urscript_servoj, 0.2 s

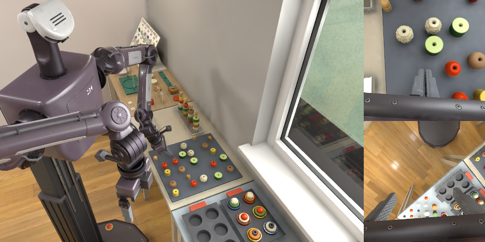R joints -25 136 44 125 -70 38 160, 389 -213 478, 0 0 -100, 0 100 0, 110. L joints 42 71 -124 107 21 -47 -68, 284 375 34, 45 22 -87, 45 -89 0, 3. Torso joints 931. Base. Camera 636 -639 1166, -21 73 -65, 96 27 0
servoj([-0.4297, 2.3819, 0.7606, 2.1848, -1.2164, 0.6593, 2.7868]) # right
rq_move(0) # right
servoj([0.7412, 1.2424, -2.1606, 1.8618, 0.3696, -0.8183, -1.1846]) # left
rq_move(249) # left
set_torso([0.931])
set_base([0.000, 0.000, 0.0000])

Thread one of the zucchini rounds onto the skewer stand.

servoj([0.7413, 1.2429, -2.1607, 1.8627, 0.3708, -0.8186, -1.1859]) # left
rq_move(244) # left
set_base([0.000, 0.000, -0.0002])
